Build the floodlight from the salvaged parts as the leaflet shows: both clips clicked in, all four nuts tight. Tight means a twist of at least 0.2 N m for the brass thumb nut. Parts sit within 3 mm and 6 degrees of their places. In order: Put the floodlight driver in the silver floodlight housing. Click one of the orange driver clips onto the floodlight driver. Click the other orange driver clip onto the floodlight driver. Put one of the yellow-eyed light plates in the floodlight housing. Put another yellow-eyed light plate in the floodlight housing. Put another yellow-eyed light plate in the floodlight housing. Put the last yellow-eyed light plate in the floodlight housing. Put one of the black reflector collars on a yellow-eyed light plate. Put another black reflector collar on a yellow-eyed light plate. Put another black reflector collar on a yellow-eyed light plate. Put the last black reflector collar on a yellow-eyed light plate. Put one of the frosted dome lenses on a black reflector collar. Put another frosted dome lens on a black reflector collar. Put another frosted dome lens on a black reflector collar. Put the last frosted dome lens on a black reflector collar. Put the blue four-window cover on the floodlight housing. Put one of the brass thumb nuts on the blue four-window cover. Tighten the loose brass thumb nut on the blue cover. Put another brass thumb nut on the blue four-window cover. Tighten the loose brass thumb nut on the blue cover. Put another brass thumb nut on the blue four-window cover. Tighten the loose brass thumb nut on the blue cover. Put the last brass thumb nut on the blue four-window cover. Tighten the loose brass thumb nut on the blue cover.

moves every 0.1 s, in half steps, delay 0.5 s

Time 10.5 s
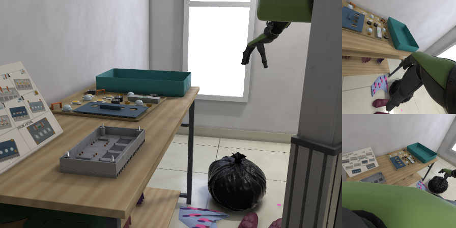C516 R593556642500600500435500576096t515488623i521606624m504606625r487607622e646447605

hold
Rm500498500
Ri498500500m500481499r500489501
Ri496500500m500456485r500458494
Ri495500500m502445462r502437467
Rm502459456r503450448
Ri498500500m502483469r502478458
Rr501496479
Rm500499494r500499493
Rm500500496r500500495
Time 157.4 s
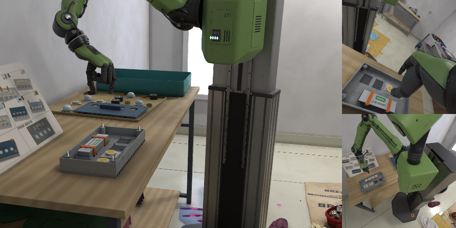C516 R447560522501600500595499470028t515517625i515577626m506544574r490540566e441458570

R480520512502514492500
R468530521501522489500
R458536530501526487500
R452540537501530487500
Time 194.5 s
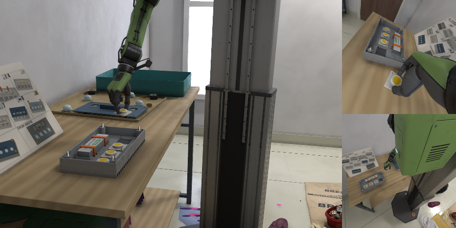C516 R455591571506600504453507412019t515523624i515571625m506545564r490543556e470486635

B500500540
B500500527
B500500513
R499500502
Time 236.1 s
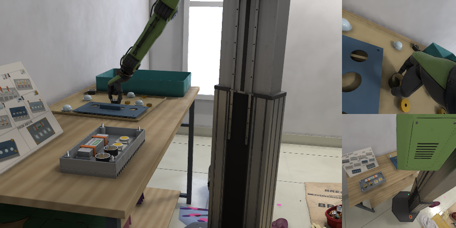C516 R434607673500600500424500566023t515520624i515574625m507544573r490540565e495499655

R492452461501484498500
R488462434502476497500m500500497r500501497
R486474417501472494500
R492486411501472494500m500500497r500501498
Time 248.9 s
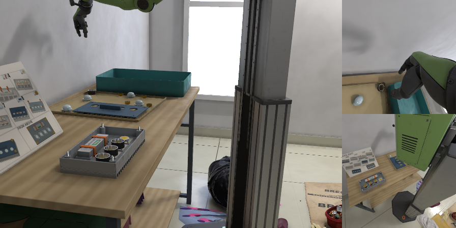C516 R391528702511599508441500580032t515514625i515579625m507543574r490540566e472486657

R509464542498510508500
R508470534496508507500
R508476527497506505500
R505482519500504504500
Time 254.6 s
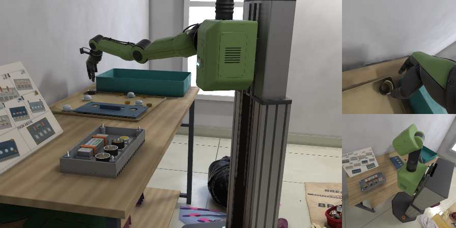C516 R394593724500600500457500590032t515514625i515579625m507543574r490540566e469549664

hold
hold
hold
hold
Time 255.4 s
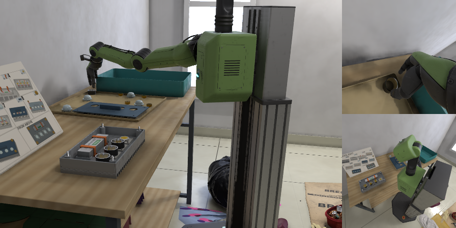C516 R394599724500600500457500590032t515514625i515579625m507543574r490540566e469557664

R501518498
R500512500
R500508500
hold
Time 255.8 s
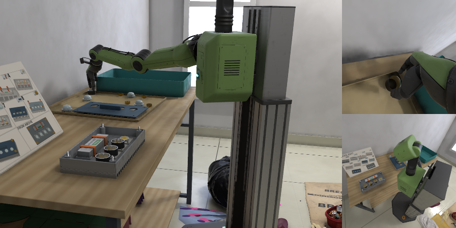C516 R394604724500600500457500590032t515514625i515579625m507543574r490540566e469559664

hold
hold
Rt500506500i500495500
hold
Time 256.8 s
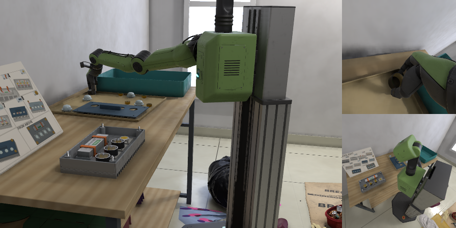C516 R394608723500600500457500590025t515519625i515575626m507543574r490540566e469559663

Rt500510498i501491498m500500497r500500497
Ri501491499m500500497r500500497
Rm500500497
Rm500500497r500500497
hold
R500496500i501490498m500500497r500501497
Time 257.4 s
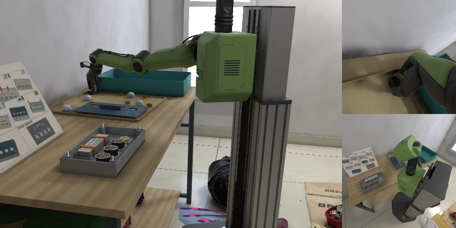C516 R394608723500600500457500590023t515520624i515573625m507543571r490540563e469559663

R500488500e498488499
R500478500m500500497r500501498e498476499
R501468498e498466499
R501458498t501509499m500501498r499501499e498458499
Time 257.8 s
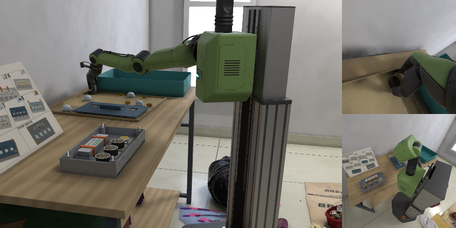C516 R394608723500600500457500590022t515521624i515573626m507543567r490540559e469559663

R501450498e500452500
R500442500e499450502
R500444500e499452502
R501450498e500454500
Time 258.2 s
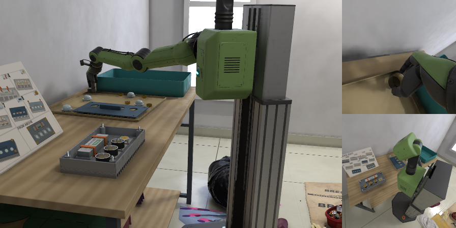C516 R394603724500600500457500590023t514521624i515573625m507543564r490542557e469555663

R501456498e500454500
R500456500e498454499
R500454500e498454499
R501454498e500454500
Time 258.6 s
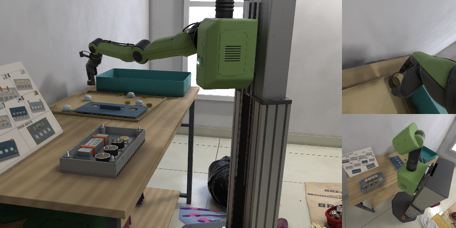C516 R394591724500600500457500590023t515520625i515573625m507544563r489542556e469544663

R501454498e500454500
R500454500e500454500
R500454500e500454500
R501454498e500454500
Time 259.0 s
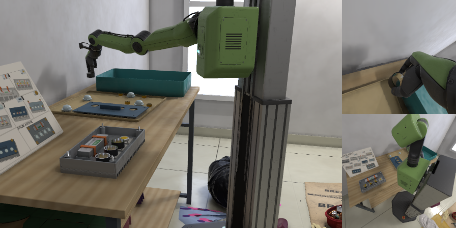C516 R394582724500600500457500590023t515520625i515573625m507544563r489542556e469534663

R501454498e500454500
R500454500e498454499
R500456500e498454499
R500460500e498456499
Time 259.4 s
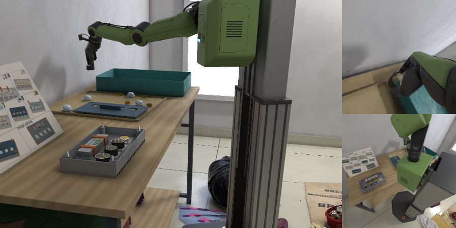C516 R394572723500600500457500590023t515520625i515573625m507544563r489542556e469525663

R501470498e498460499
R501482498
hold
hold
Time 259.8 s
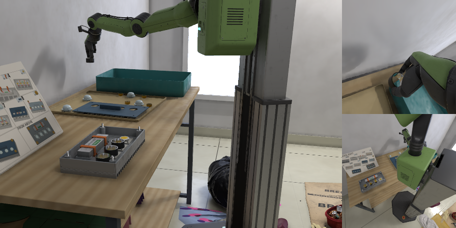C516 R394562724500600500457500590023t515520625i515573625m507544563r489542556e469515663

hold
hold
R499498497
R497504485502496497500
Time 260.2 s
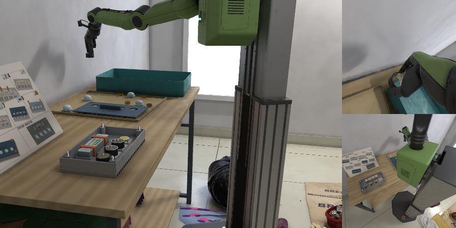C516 R394558723500600500457500590023t515520625i515573625m507544563r489542556e469509663

R492514468504494493500
R490524451505490491500
R490526440506488490500
R495530426506484490500
R499532419506482490500
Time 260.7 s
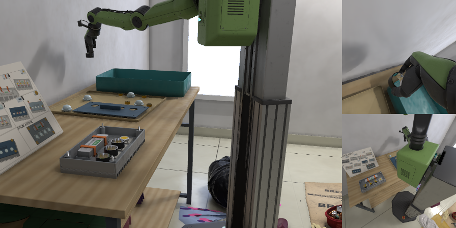C516 R394558723500600500456500590023t515520625i515573625m507544563r489542556e469510663

R501534416508480490500
R507532417507480492500
R512530417504480493500
R513528415503480495500
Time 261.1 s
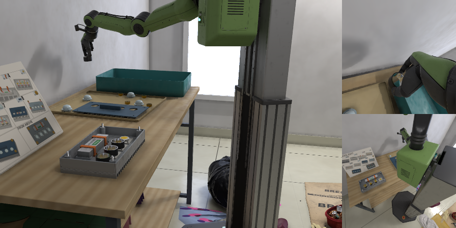C516 R392563712507600505449499586023t515520625i515573625m507544563r489542556e471521660

R516528417503478495500
R519528417502478497500
R523524417501478498500
R526524416499478497500
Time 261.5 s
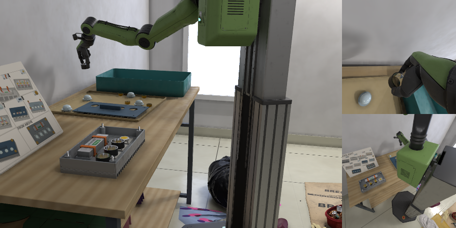C516 R394570695512599512437498578023t515520625i515573625m507544563r489542556e477534656

R529524418499478497500
R532522417498476499500
R534520418498476499500
R536520419497476498500
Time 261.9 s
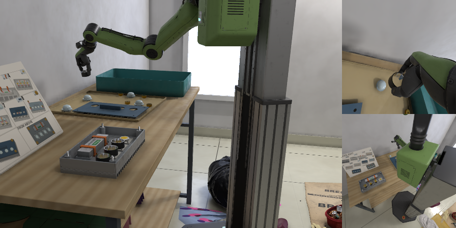C516 R398576677512598516425498566023t515520625i515573625m507544563r489542556e485545653

R539520421497478498500
R541518422496478500500
R543516423496476500500
R544516424496476500500
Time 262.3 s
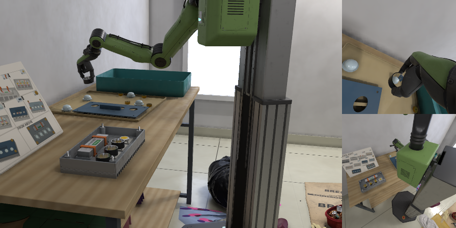C516 R405580660510598518415499552023t515520625i515573625m507544563r489542556e493553650

R546516425494476499500
R548514426494476499500
R550512427494476499500
R552512426493478501500
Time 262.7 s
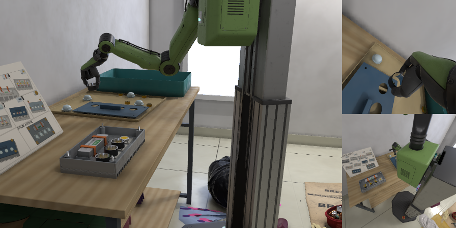C516 R414584643507598518407500537023t515520625i515573625m507544563r489542556e502560645

R553510429491478500500
R555510430491478500500t502510499i501492499m500501500r500501499
R555510430491476500500
R557508431491476500500
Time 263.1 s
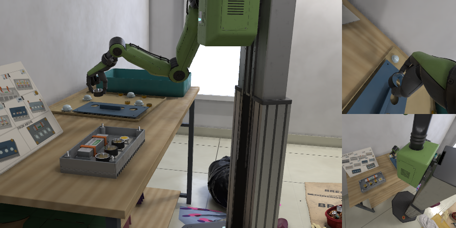C516 R424587628504599515402501520023t515520625i515573625m507544563r489542556e512566639

R556506435491480500500
R552504440491482500500
R546504446493482501500
R542504453493484501500
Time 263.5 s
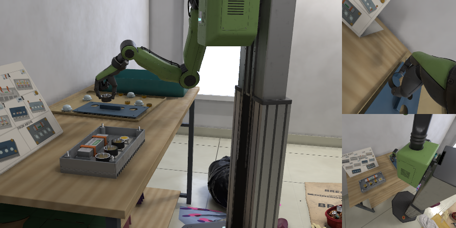C516 R436589613502599510400502503023t515520625i515573625m507545563r489543556e524570631

R538504460494488499500
R530502466496490500500
R523500474496492500500
R518500480496494500500
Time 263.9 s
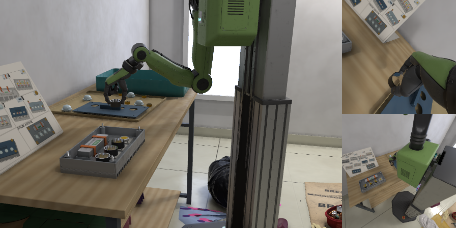C516 R447590600500600505401501487023t516521625i515573626m507545563r489543555e536573621

R511500488t500509498i501490498
hold
hold
hold
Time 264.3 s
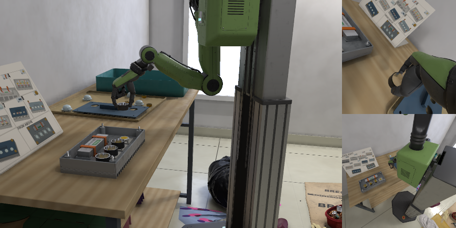C516 R455591592500600501402500478023t516521625i515573626m507545563r489543555e543572613

hold
B500500507
B500500521
B500500537
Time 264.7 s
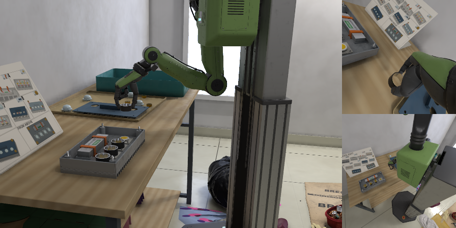C516 R457591590500600500403500477024t515520625i515573625m507545563r489543555e545572611

R499500497 B500500550
B500500560
B500500568
R500500500 B500500572
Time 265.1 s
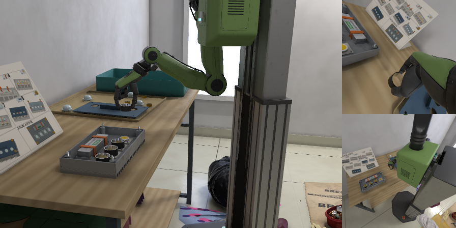C516 R457591588500600500403500474024t515520625i515573625m507545563r489543555e544572611

B500500573
B500500570
B500500564
B500500555
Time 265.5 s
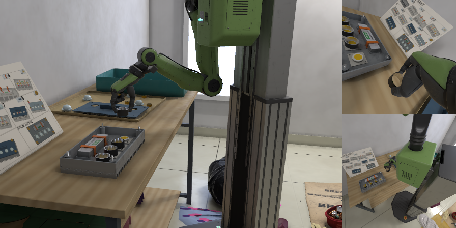C516 R456591570500600499409500458024t515520625i515573625m507545563r489543555e538572608

B500500543
B500500529
B500500514
R499500502t499509498
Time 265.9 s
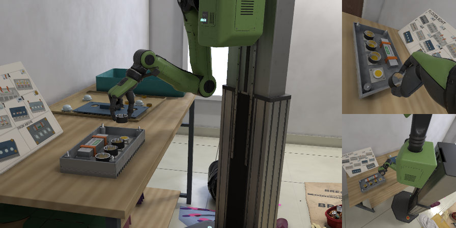C516 R459591548500600500420500440024t515520625i515573625m507545563r489543555e531572603

hold
hold
hold
R499516497500500500500
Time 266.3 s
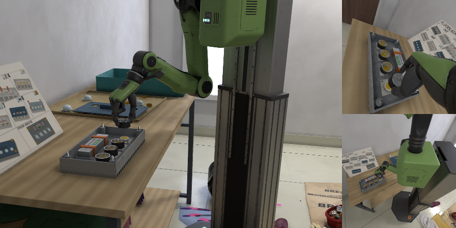C516 R462591539500600500426500433024t515520625i515573625m507545563r489543555e529572600

R498534499
R500540500
R500536500
R500530500
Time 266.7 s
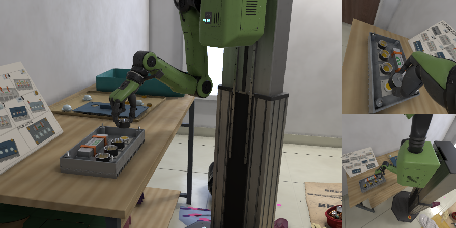C516 R461591539500600500426500433024t514520624i515573625m507545563r489543555e529572600

R500524500
R500516500
R500512500t502510499
R500508500
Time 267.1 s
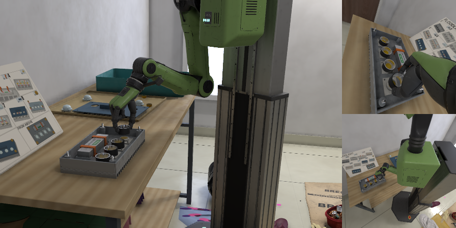C516 R461599539500600500426500433024t514520624i515573625m507545563r489543555e531572602

R500506500
R500504500
hold
hold
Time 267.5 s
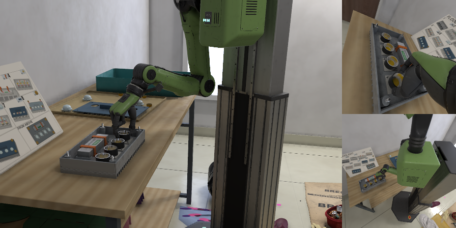C516 R461603539500600500426500433024t514520624i515573625m507545563r489543555e532572603

Rt500507499i501494499
Rt500502500i500498500
Rt500499500i500501500
Rt500498500i500502500
